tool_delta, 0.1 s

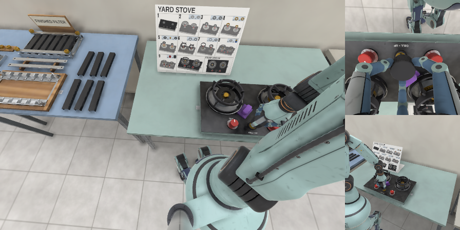R 401 547 215, -1 100 1, -84 -1 54, 46, tips 0 -30 146, 27 15 146, -27 16 146. Base. Head -17 66. Camera 664, 0 91 41, 100 0 0

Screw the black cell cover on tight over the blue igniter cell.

R498497511501500498485t500519493i474487488m526487488 E499499
